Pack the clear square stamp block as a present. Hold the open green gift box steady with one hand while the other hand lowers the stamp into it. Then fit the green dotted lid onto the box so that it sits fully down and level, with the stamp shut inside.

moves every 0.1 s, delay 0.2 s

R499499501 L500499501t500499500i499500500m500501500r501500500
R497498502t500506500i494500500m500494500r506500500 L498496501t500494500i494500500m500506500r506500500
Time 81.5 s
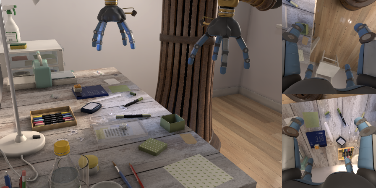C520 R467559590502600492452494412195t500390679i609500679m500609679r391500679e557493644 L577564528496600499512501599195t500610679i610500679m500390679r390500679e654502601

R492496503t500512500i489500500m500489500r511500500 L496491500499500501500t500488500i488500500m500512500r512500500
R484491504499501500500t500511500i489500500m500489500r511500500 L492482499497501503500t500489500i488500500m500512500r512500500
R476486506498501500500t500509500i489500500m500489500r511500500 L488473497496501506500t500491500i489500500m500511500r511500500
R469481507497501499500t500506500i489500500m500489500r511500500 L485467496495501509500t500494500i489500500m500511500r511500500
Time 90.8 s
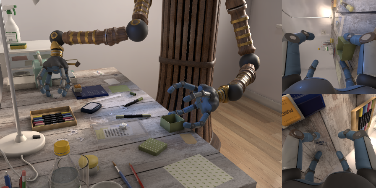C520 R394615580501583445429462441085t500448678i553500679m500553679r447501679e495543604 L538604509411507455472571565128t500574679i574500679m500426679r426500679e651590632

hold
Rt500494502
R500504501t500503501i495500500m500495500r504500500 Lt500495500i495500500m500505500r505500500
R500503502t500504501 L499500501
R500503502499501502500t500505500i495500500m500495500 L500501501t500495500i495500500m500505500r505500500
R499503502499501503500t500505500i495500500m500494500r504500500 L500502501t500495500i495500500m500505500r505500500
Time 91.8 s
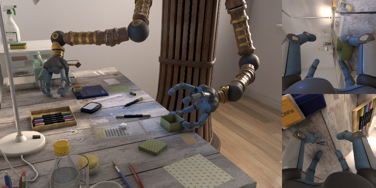C520 R394616580499583445429460442069t500456678i546500679m500546679r452500679e497544604 L538605509411507455472571565114t500566679i567500679m500433679r433500679e650590632

Ri495500500m500494500r499499500 Lt500495500i495500500m500505500r505500500
Ri495500500m500494500 L500500501t500499500i495500500m500505500r501500500
R499503502i495500500m500494500 Li495500500m500505500r499500500
Ri495500500m500494500 Li495500500m500505500r499501500
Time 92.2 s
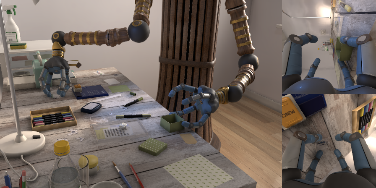C520 R394616580498583444430459442063t500457678i540500679m500540679r452501679e497544604 L538606509411507455472571565103t500561679i561500679m500439679r438500679e650590632

Ri494500500m500494500 Li495500500m500505500
Ri494500500m500494500 Li495500500m500505500
Ri494500500m500494500 Li495500500m500505500
Ri494500500m500494500 Li495500500m500505500
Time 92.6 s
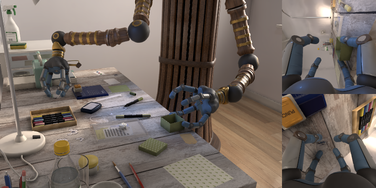C520 R394616580498583444430459442056t500457678i534500679m500533679r452501679e497544605 L538606509411507455472571565097t500561679i556500679m500444679r437499679e649590632

Ri494500500m500494500 Li495500500m500505500
Ri494500500m500494500 Li495500500m500505500
Ri494500499m500494499 Li495500500m500505500
Ri494500499m500494499 Li495500500m500505500
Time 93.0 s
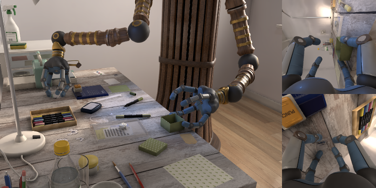C520 R394616580498583444429459442049t500457678i527500679m500526679r452501679e497544604 L538606509411507455472571565091t500561679i550500679m500450679r437499679e649590632

Ri494500500m500494500 Li495500500m500505500
Ri495500500m500495500 Li495500500m500505500
Ri495500500m500495500 Li495500500m500505500
Ri494500500m500494500 Li495500500m500505500
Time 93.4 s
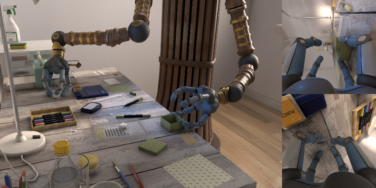C520 R394616580498583444429459442042t500457678i521500679m500519679r452501679e497544604 L538606509411507455472571565086t500561679i544500679m500456679r437499679e649590632

Rt500497501i495500500m500494500 Li495500500m500505500
Ri494500500m500494500 Li495500500m500505500
Ri494500499m500494499 Li495500500m500505500
Ri494500499m500494499 Li495500500m500505500
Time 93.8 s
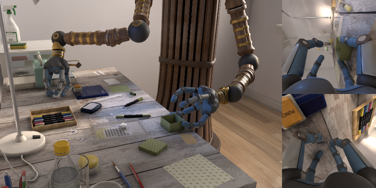C520 R394616580498583444429459442036t500457678i515500679m500513680r452501679e497544604 L538606509411507455472571565080t500561679i538500679m500462679r437499679e649590632

Rt500499501m501497499r500499500 Li495500500m500505500
Rt500502500i494501496m501494496r505499499 Li495500500m500505500
Rt500503499i493502495m502493495r506499498 Li495500500m500505500
Ri493502496m502492496r507498499 Li495500500m500505500
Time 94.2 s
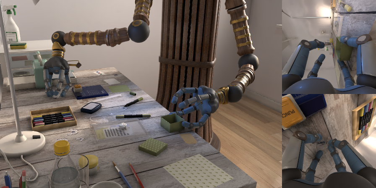C520 R394616580498583444429459442033t500457678i511498680m498509680r452501679e497544605 L538606509411507455472571565074t500561679i532500679m500468679r437499679e649590632

Rt500502500 Li495500500m500505500
Rm503494497 Li494500500m500506500
Li494500500m500506500
Li494500500m500506500
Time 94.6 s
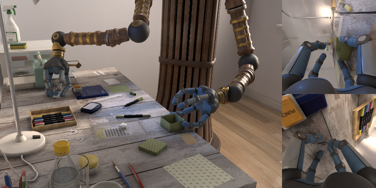C520 R394616580498583444429459442028t500459677i509497678m497507679r454503679e497544605 L538606509411507455472571565068t500561679i527500679m500473679r437499679e650590632

Li494500500m500506500
R500500501 Li494500500m500506500
R500497501 Li494500500m500506500
R502492500 Li494500499m500506499
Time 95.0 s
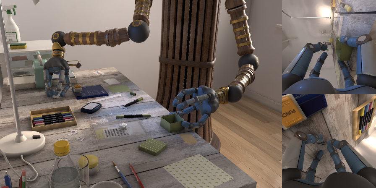C520 R394616580498583444430459442027t500459678i509497678m497506678r454503679e497544605 L538606509411507455472571565062t500561679i520500679m500480679r437499679e649590632

R505485498r505496498 Li493500499m500507499
R510481495500501500500 Li494500500m500506500
R516480491502503499500e518486491 Li495500500m500505500
R524480486503505498500e527482489 Li494500499m500506499
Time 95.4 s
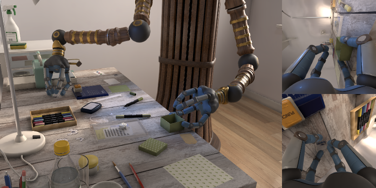C520 R395613580498583444430459442029t500458678i509497678m497506678r455502679e499543604 L538606509411507455472571565055t500561679i513500679m500487679r437499679e650590632

R531481481504507497500r504495499e535481490 Lt500496499i495499496m501505496r505500499
R535483478505508496500e540481492 Lt500494499i493499495m501507495r507500499
R538485476506509496500e542480494 Lt500494499r508501499
R540488475506509496500e543480497
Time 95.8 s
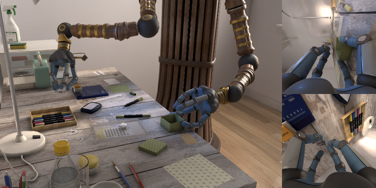C520 R405605574496585448424463446029t500458679i509497678m497506678r455502678e511536600 L538606509411507455472571565051t500561679i510502680m498491680r438499679e650590632

R541489474506509496500e541480499
R541491475506509496500e539480501 Lr505504499
R541492475506509496500e536481503
R540493475505508496500e533482504 L500500502
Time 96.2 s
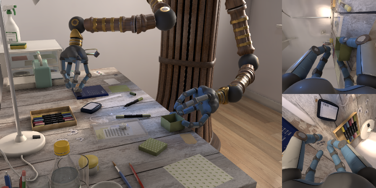C520 R423599563494590456415472454029t500457679i509497678m497506678r454501678e530527598 L538606509411507455472571565047t500558679i508503678m497492678r440498678e650590632

R540494475505508496500e530481504
R541494474506509496500e527481504 L499500501
R541494474506509496500e524483505
R541496475505509496500e521485505
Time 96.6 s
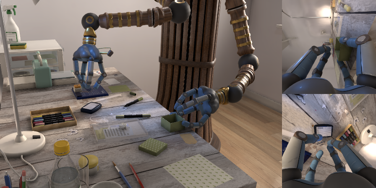C520 R441597552494593465409481464029t500457679i509497678m497506678r454501678e546519600 L538606509411507455472571565047t500558679i508503678m497492678r441498678e649590633

R540496475505509496500e517485504
R541496475506508496500e513486503
R541496474506508496500e511487503
R540497474505509496500e508489502
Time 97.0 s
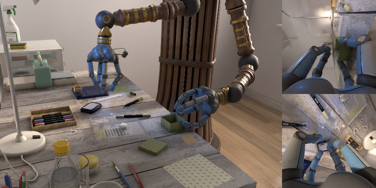C520 R460595540495596474403489477029t500457679i509497678m497506678r454501678e557511603 L538606509411507455472571565047t500558679i508503678m497492678r440498678e649591632

R541497475505509496500e506490501
R541498475505509496500e502492499
R540498475505510496500e498493497
R540498475505510495500e495493496
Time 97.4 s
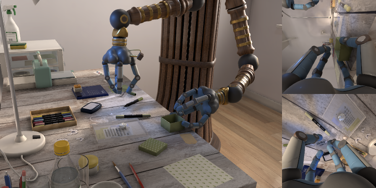C520 R479594529498599483401496489029t500457679i509497678m497506678r454501678e561506604 L538606509411507455472571565047t500558679i508503678m497492678r440498678e649590632

R540498475505510495500e491496494 Lr505505500
R540499475506510495500r503496499e487497493
R541500475506510495500e482498490
R539500475505510495500e479499489
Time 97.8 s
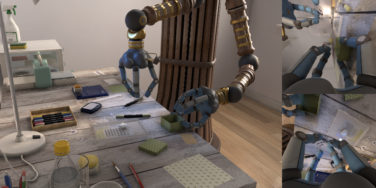C520 R498594517502600492400502505029t500457679i509497678m497506678r454501678e560503603 L538606509411507455472571565047t500558679i508503678m497492678r440498678e649591632

R536502477505510495500t500504498r504497499e474499487
R531503481505509495500
R524504485504508496500
R515505491503506497500
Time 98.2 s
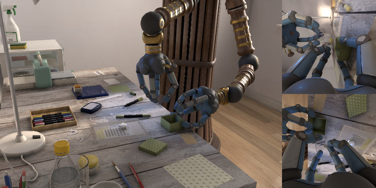C520 R516595506507600501402507521029t500458679i509497678m497506678r454501679e552502599 L538606509411507455472571565047t500558679i508503678m497492678r440499679e649590632

R508505496501504497500
R503503499
R501501501
hold
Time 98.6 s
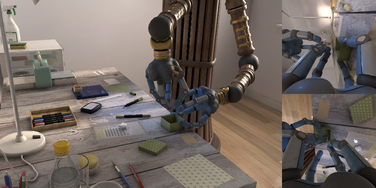C520 R524597501512599506405509531028t500458678i509497678m497506678r453501679e544503596 L538606509411507455472571565047t500558679i508503678m497492678r440499679e649590632

hold
hold
hold
R499498503
hold
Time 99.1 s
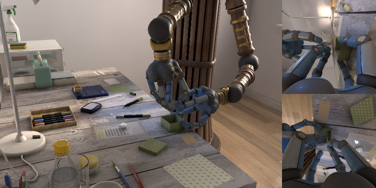C520 R524597501513599506405510531028t500458678i509497678m497506678r453501679e544504596 L538606509411507455472571565047t500558679i508503678m497492678r440499679e649590632

hold
R499499502
hold
hold
R500501501501501499500
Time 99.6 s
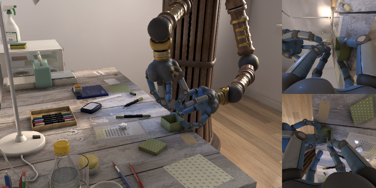C520 R524597502513599506405510531028t500458678i509497678m497506678r453501679e544504596 L538606509411507455472571565047t500558679i508503678m497492678r440499679e649590632

R499505501502501497500
R497510501503500495500
R496514501503500493500
R497516501502500494500
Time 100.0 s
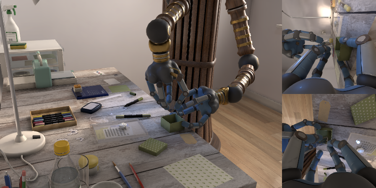C520 R524599501515599508406512532028t500458678i509497678m497506678r453501679e541504595 L538606509411507455472571565047t500558679i508503678m497492678r440499679e649590632

R499516501
R500514502
R500511503
R499506502
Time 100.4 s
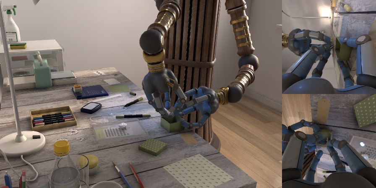C520 R523607501521597511407517532028t500458678i509497678m497506678r453501679e530509593 L538606509411507455472571565047t500558679i508503678m497492678r440499679e649590632

R498503502
R499501502
hold
hold
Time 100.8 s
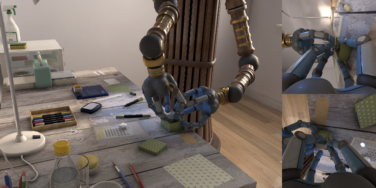C520 R523610501521597511407517532028t500458678i509497678m497506678r453501679e528511593 L538606509411507455472571565047t500558679i508503678m497492678r440499679e649590632

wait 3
R500498503
Rr505498498
hold
hold
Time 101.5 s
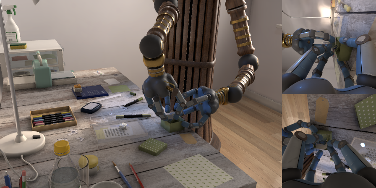C520 R523610501521597511407517532028t500458678i509497678m497506678r453501679e528511593 L538606509411507455472571565047t500558679i508503678m497492678r440499679e649591632

Rt500502500i496502498m503496498r504498500
Rt500501500i499501499m501499499r501499500
Rt500499500i501500500m500501500r499500500
Ri501500500m500501500r499500500
